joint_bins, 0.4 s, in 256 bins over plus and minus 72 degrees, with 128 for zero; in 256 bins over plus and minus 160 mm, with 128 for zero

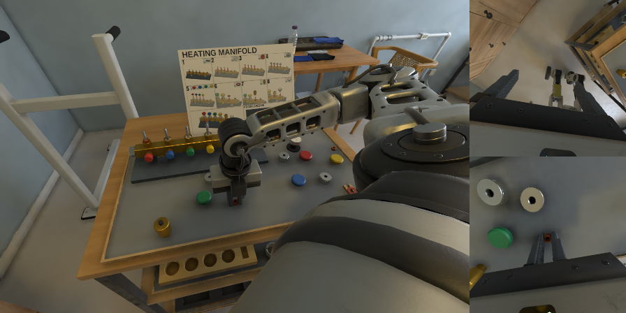R joints 60 75 -83 129 -110 78 -89, 305 -283 823, 0 0 -100, -57 -82 0, 15. L joints -25 125 38 115 122 -83 43, 364 275 1073, 0 0 -100, 0 -100 0, 110. Torso joints 392. Base. Head -47 43. Camera 97 -60 1270, 50 -53 -69, -73 -69 0

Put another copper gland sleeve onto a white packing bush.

132 127 131 126 134 133 126 29 128 128 128 128 128 128 128 255 128 128 128 128 128 128
